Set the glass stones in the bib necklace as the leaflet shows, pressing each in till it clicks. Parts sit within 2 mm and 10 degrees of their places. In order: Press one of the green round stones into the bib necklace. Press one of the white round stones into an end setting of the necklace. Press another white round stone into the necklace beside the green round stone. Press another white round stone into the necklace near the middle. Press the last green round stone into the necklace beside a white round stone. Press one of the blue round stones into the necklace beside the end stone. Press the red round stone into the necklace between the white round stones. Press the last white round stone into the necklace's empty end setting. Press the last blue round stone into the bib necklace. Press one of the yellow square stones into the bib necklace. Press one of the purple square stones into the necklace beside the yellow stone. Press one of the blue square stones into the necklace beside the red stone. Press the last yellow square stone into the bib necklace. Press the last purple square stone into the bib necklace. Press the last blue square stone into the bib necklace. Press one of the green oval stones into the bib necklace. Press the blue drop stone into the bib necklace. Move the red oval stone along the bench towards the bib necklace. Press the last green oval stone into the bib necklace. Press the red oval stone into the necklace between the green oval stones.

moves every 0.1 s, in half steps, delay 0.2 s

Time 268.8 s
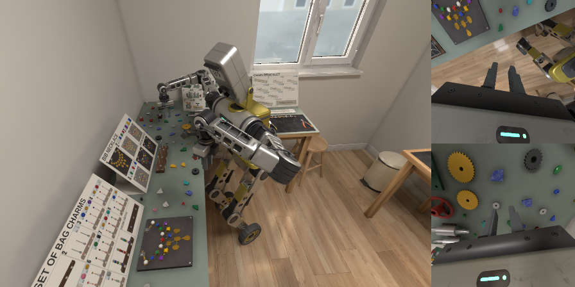C539 R408692569500600500407500462025e475627594 L489645392500600501549500587024e549612358

R473516610
R473518610
R471522607
R476540591
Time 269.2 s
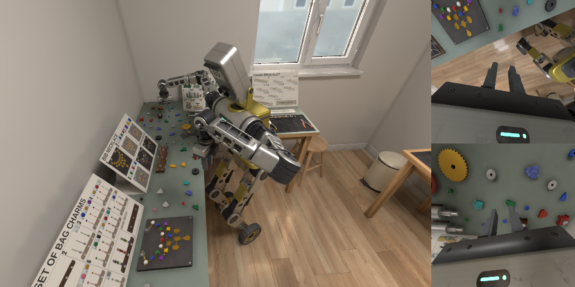C539 R402695593500600499408500462025e473629593 L489645392500600501549500587024e549612358

R482556567
R488556538
R495548513
R498528501
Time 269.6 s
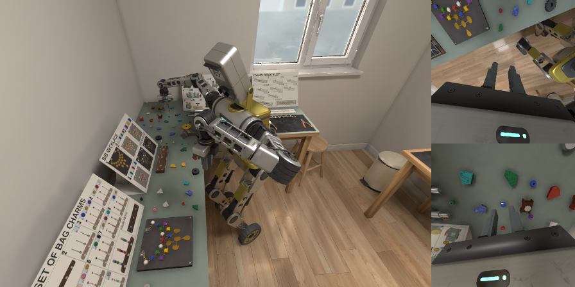C539 R398703612501600499408500462025e464633590 L489645392500600501549500587024e549612358

hold
hold
hold
R502500499500512500503
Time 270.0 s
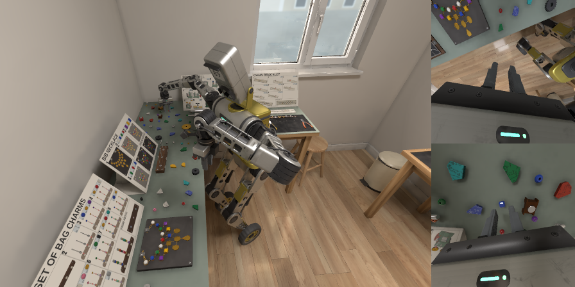C539 R397710614500600500408500462025e461635589 L489645392500600501549500587024e549612358

R504500499500526500500
R504500499500544500500
R502500499500558500500
R500500500500564500500
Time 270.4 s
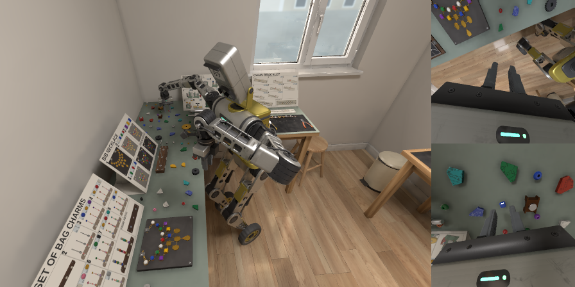C539 R398710614500600500404500474028e462635589 L489645392500600501549500587024e549612358

R500500500500566500500
R502500499500568500500e505504504
R502500499500568500500
R502500499500566500500
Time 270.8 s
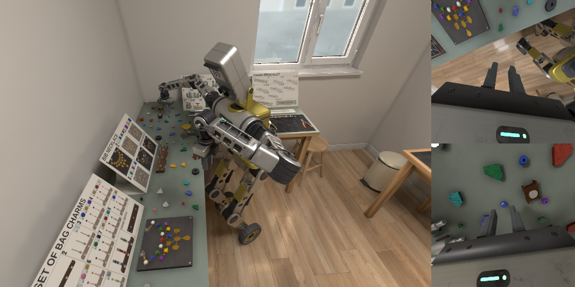C539 R398710614500600500402500520028e462634589 L489645392500600501549500587024e549612358

R503500500500566500500
R501500502500566500500
R501500502500566500500
R500500500500566500500
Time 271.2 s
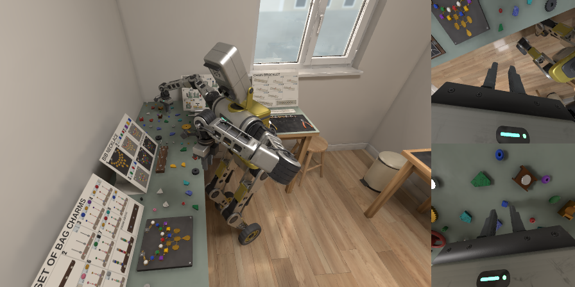C539 R398710614500600500423500564028e463634590 L489645392500600501549500587024e549612358

R502500499500568500500
R502500499500568500500
R503500500500566500500
R501500502500566500500
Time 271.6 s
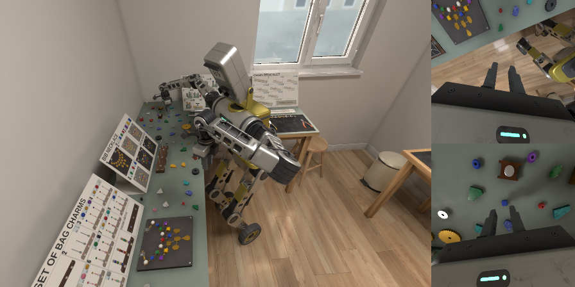C539 R398710614500600500463500593028e463634590 L489645392500600501549500587024e549612358

R500500500500566500500
R500500500500562500500
R502500499500556500500
R502500499500546500500
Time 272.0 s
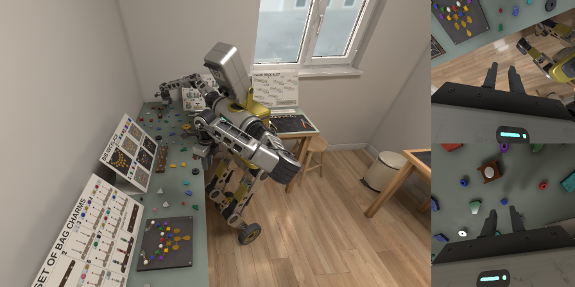C539 R399710614500600500510500600028e463633590 L489645392500600501549500587024e549612358

R500500500500532500500
R500500500500516500500
hold
hold
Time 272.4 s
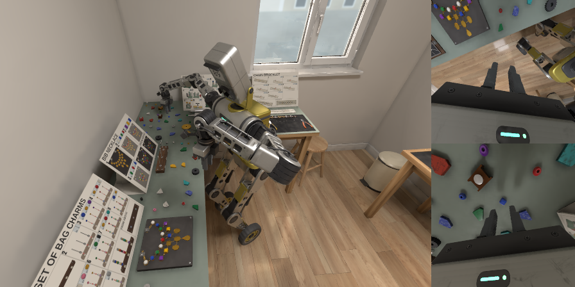C539 R399710614500600500539500592028e463632590 L489645392500600501549500587024e549612358

R500500500500500500500
R500500500500502500497
R499500498500512500500e502510503
R497498500500522500500
R497498500500538500500
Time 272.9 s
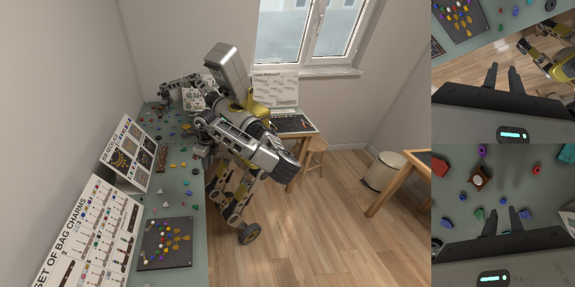C539 R399710614500600500541500591025e463632590 L489645392500600501549500587024e549612358

R500500500499552498500
R499500498500558500500
R497500500500556500500
R498500501500554500500
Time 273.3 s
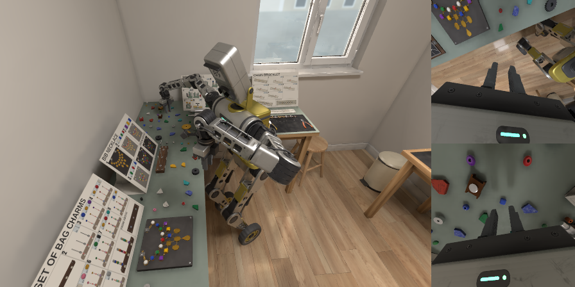C539 R398709614500600500566500575025e463634590 L489645392500600501549500587024e549612358

R499500498499550498500
R500500500500540500500
R500500500500528500500
hold
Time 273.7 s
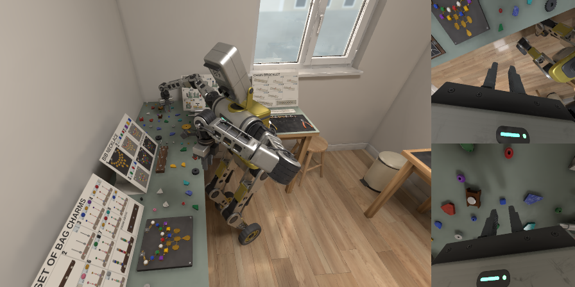C539 R398709614500600500589500545025e463633589 L489644392500600501549500587024e549612358

R499500498500504500500
hold
hold
R500510503
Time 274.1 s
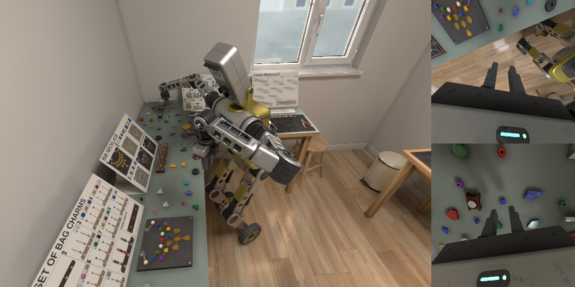C539 R398709613500600500593500536025e463633589 L489645392500600501549500587024e549612358

R501522504502498499500
R499538506
R500546503500498500500
R498540501
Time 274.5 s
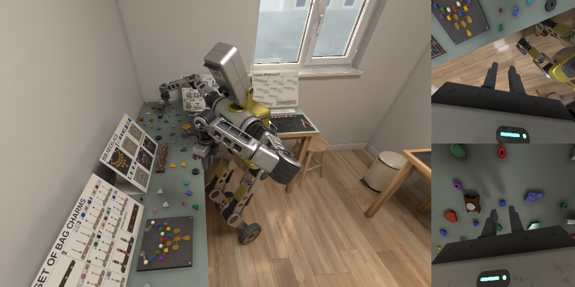C539 R398712614500600500593500537025e462634589 L489645392500600501549500587024e549612358

R500526500
R501512502
hold
R500500500
